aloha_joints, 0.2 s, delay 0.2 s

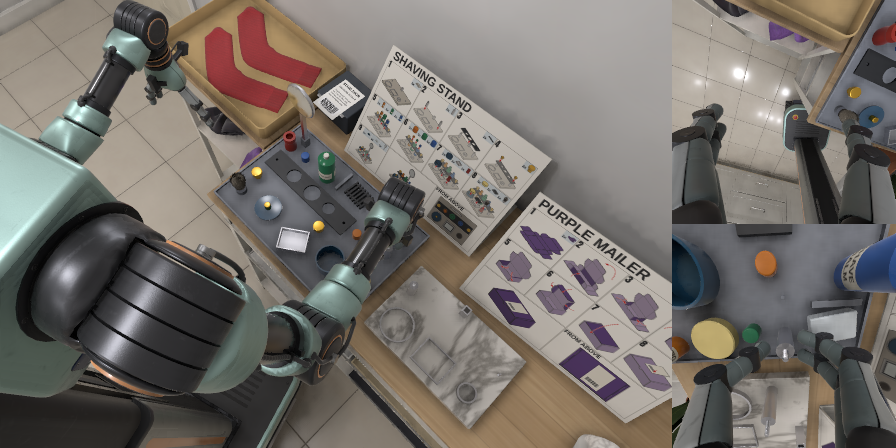R joints 8 11 75 11 -83 15, 454 -321 56, 0 0 -100, 95 -31 0, 29, tips 0 -24 146, 12 23 147, -12 23 147. L joints 14 -1 92 -1 -106 90, 491 231 189, 0 0 -100, 0 -100 0, 126, tips 0 75 145, 12 -74 147, -12 -74 147. Torso joints 918. Base. Camera 62 -400 1032, 36 20 -91, 47 -88 0
[0.248, -0.019, 1.608, -0.019, -1.855, 1.570, 1.00, 0.000, 0.075, 0.145, 0.012, -0.074, 0.147, -0.012, -0.074, 0.147, 0.137, 0.191, 1.306, 0.187, -1.445, 0.267, 0.23, 0.000, -0.024, 0.146, 0.012, 0.023, 0.147, -0.012, 0.023, 0.147, 0.918, 0.000, 0.000, 0.000]

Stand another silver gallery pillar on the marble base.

[0.248, -0.019, 1.608, -0.019, -1.856, 1.570, 1.00, 0.000, 0.075, 0.145, 0.012, -0.074, 0.147, -0.012, -0.074, 0.147, 0.138, 0.191, 1.301, 0.187, -1.439, 0.266, 0.16, 0.000, -0.019, 0.146, 0.012, 0.017, 0.147, -0.012, 0.018, 0.147, 0.918, 0.000, 0.000, 0.000]
